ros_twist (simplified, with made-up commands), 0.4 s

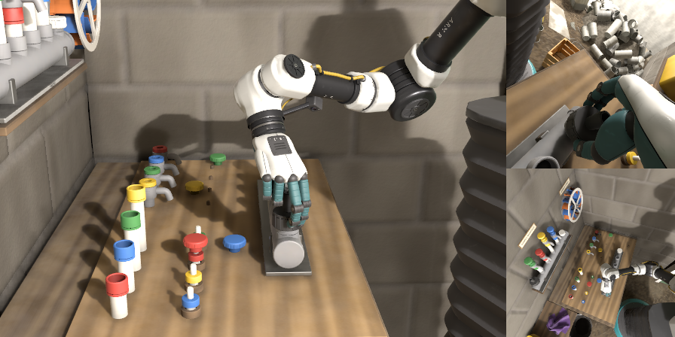R 353 -290 114, 0 0 -100, 6 100 0, 44, tips 15 15 124, 24 74 125, 7 75 125, -10 41 58, -21 40 53. Base. Camera 831 610 552, -39 -86 -33, -91 42 0

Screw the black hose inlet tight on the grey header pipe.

twist: {linear: {x: -0.001, y: -0.004, z: -0.002}, angular: {x: -0.01, y: -0.01, z: -1.81}}
gripper: {position: 0.029}
thumb: {thumb_x: 0.000, thumb_y: 0.000, thumb_z: 0.000}
index: {index_x: 0.000, index_y: 0.000, index_z: 0.000}
middle: {middle_x: -0.001, middle_y: 0.000, middle_z: 0.001}
ring: {ring_x: -0.001, ring_y: 0.006, ring_z: -0.005}
little: {little_x: -0.001, little_y: 0.002, little_z: -0.004}
cmd_vel: {linear: {x: 0.000, y: 0.000}, angular: {z: 0.000}}
